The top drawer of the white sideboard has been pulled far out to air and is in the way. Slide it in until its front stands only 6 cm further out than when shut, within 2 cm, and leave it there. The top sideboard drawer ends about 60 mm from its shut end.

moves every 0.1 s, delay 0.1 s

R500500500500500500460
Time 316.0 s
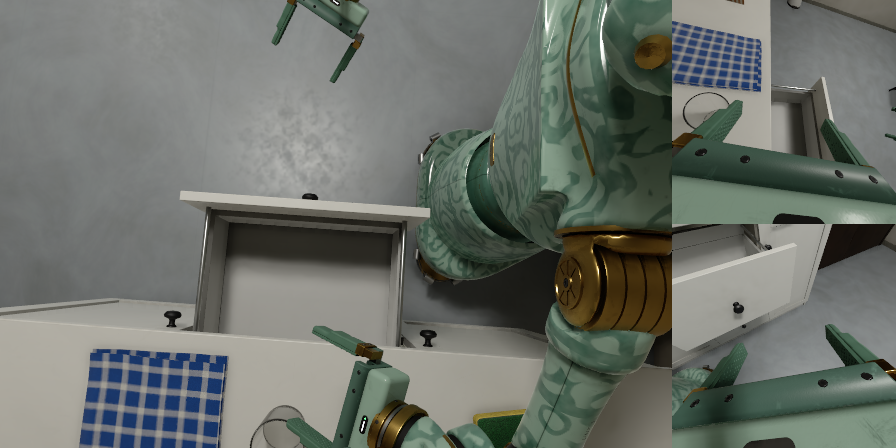C583 R488687347448559438416477549110e569671427 L493643220429564528528490595110e571664180

R501502493501498500460
R501505483504496500460 L501499500
R501508471506494500460
R502511462508492500460
R503513455509491499466 L500500500
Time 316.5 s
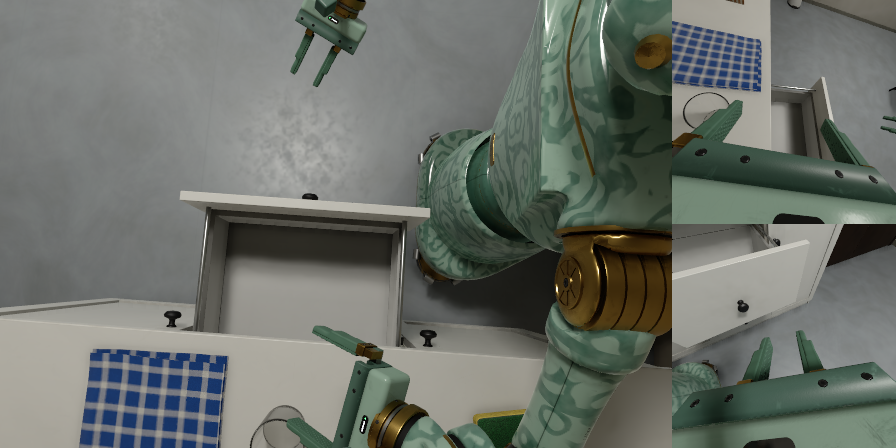C583 R488690338453563438413475541026e564673424 L493643220429564528528490595110e571664180

R504513451509490499500
R505513450509490500500
R506514449510490500500
R506513451510490500500
R506511456510489500500
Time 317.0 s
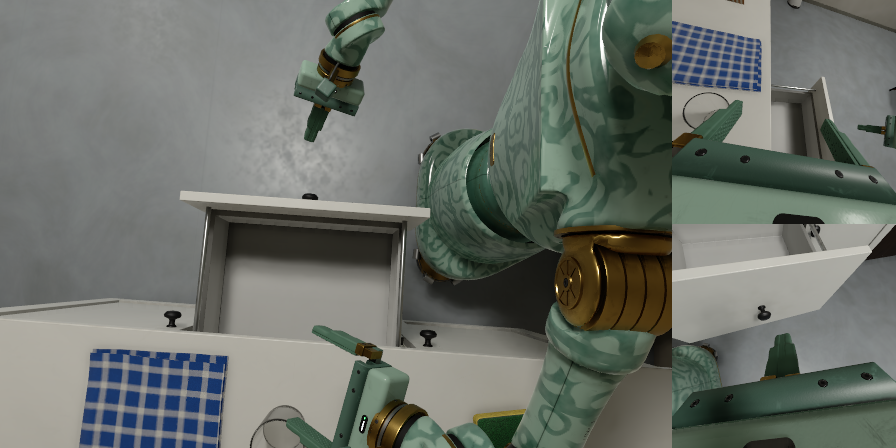C583 R490698312464574443407470520000e546676406 L493643220429564528528490595110e571664180

R506509464510489499500
R505508471509490499500e474485474
R504506478507492500500e478483481
R502504485506494500500e483485486
R502502492503496500500e490491492
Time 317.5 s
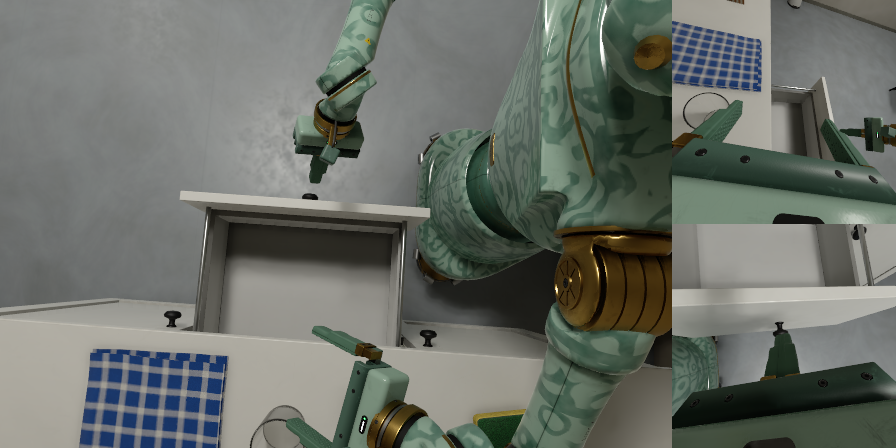C583 R492702295474583450405470499000e531671390 L493643220429564528528490595110e571664180

R501500497501498500500e496496497
hold
hold
R500500499
R500500494499501499500
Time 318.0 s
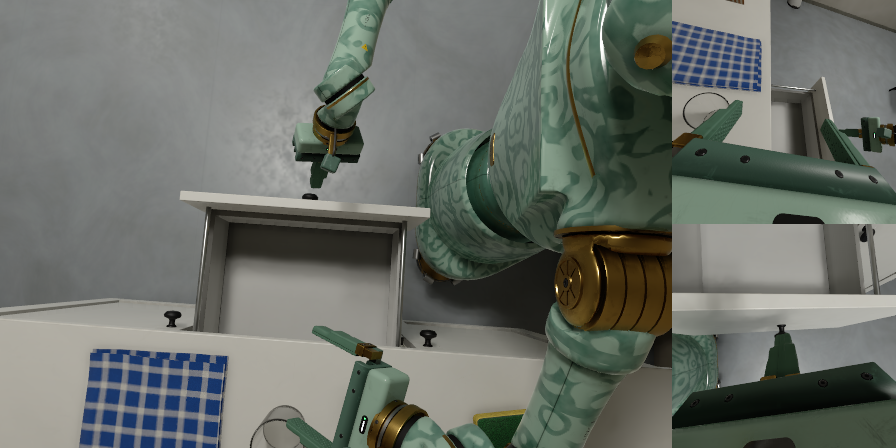C583 R492703293476584451405470495000e529668388 L493643220429564528528490595110e571664180

R500499488e495497491
R499499482498501499500e492494488
R498499478497501499500e494496484
R499500472496501499500
R498499465496501499500e495499472
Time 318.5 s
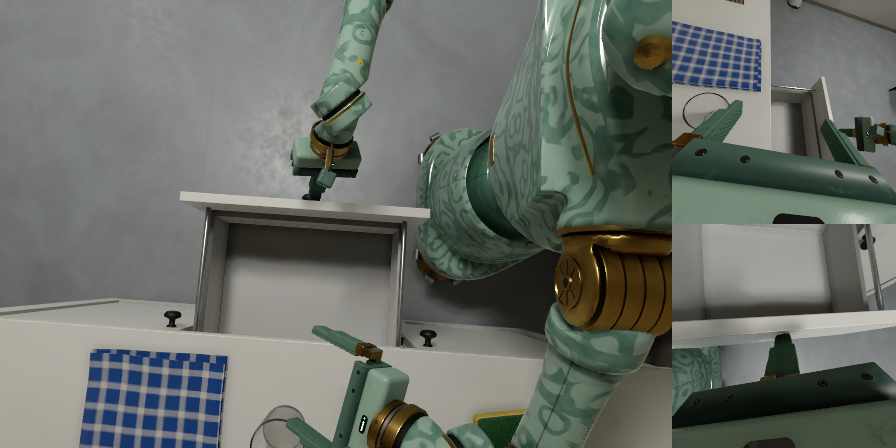C583 R492703286477583449404472498000e526667383 L493643220429564528528490595110e571664180

R497499456495500498500e493496467
R497499452494500498500
R497499453494501498500
R497499455494502498500 L500500501
R497499455494502498500e501496464
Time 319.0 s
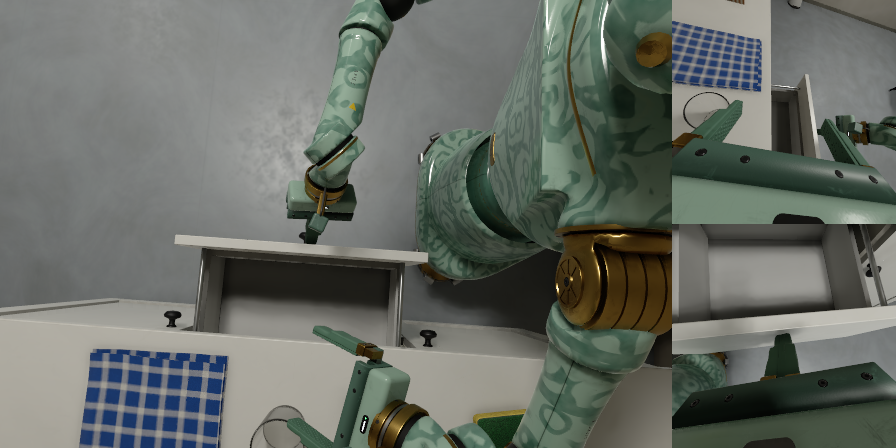C583 R490703265479580443403476502000e524666366 L493643220429564528528490595110e571664180

R497498455494501499500e501492464 L500500499
R497498458494501499500e501489466
R497498462495501499500e503491468
R497498468495501499500e506495472
R498498473496501499500
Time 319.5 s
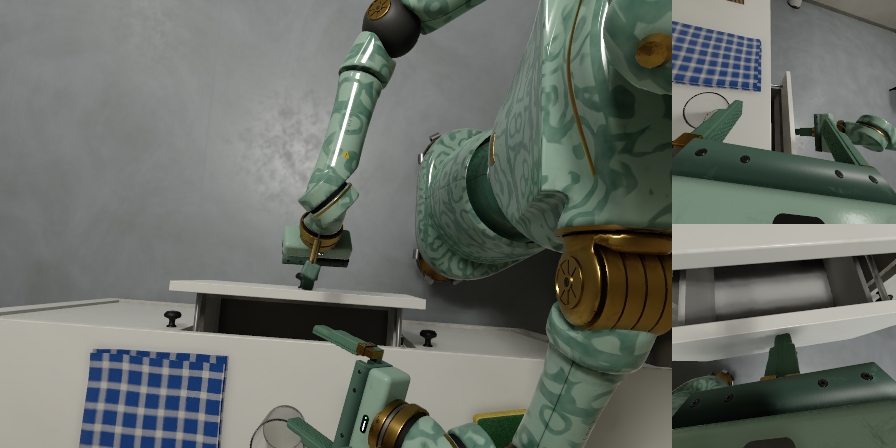C583 R489703244481576437402480506000e525662348 L493643220429564528528490595110e571664180

R498498481497501500500
R498498486497500500500
Re500497495
R499498495
hold
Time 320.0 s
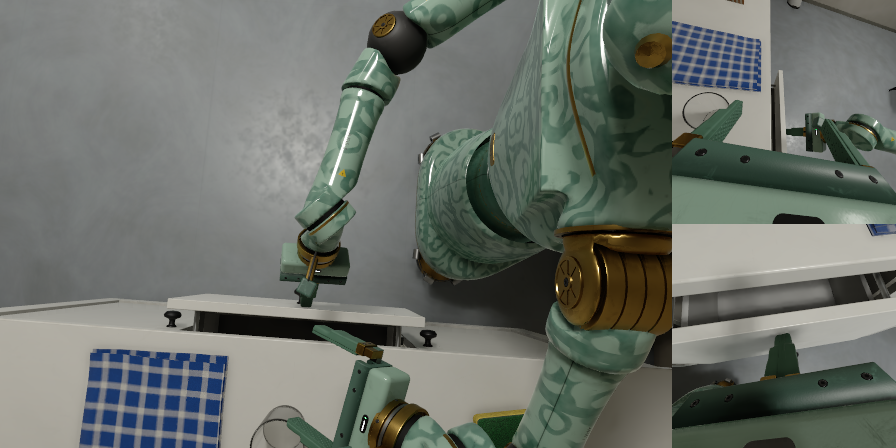C583 R488703238482574435402482507000e526660340 L493643220429564528528490595110e571664180

hold
R500496510499500501540
R501493524499500501540
R502487539499501500540
R503479545499500500540
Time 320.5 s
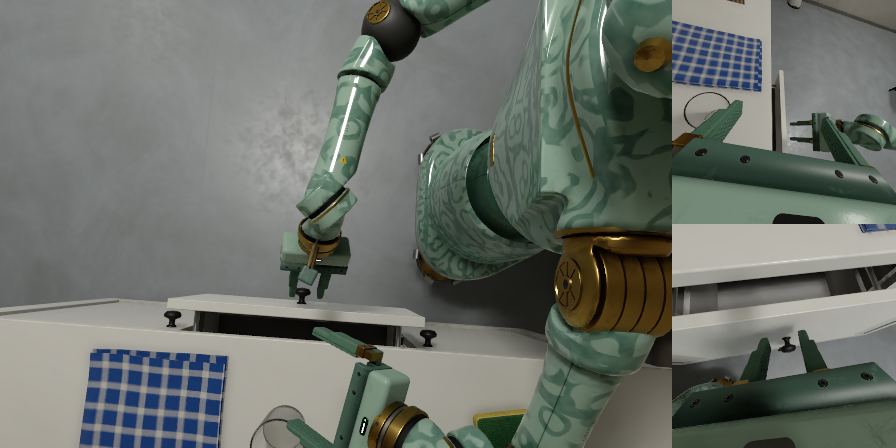C583 R488701244481573435402481508051e524661346 L493643220429564528528490595110e571664180

R503474541500500500540
R503473531500500500531
R502478520
R501484514
R501491507
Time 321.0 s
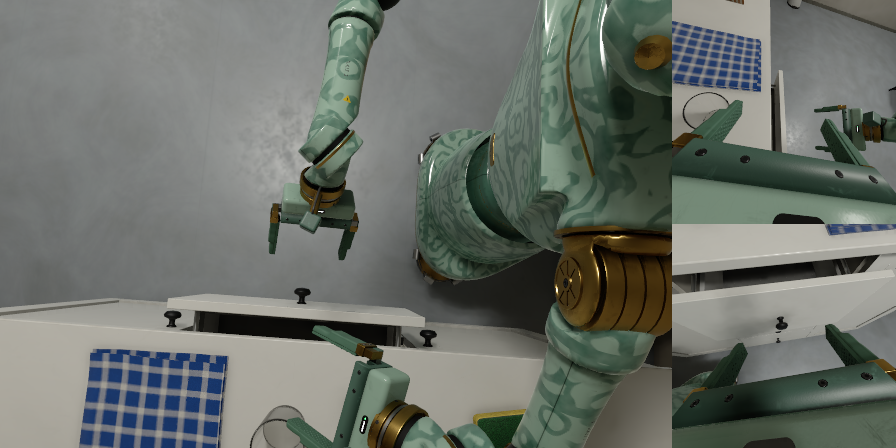C583 R490689261480573434402481508110e520658366 L493643220429564528528490595110e571664180

hold
hold
hold
hold
hold
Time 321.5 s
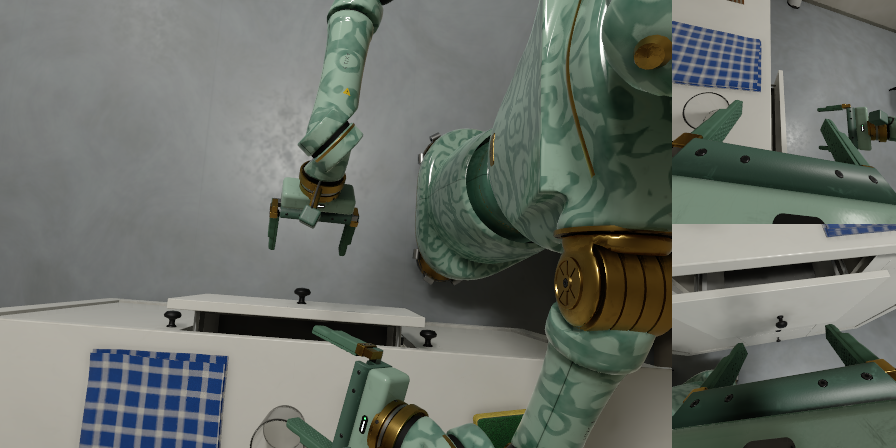C583 R490688262481573434402481508110e519657367 L493643220429564528528490595110e571664180

hold
hold
hold
hold
hold
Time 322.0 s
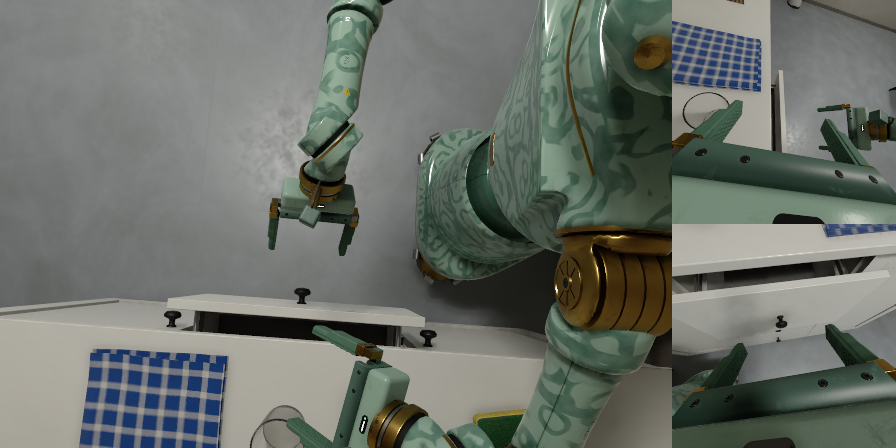C583 R490688262481573434402481508110e519657367 L493643220429564528528490595110e571664180

done
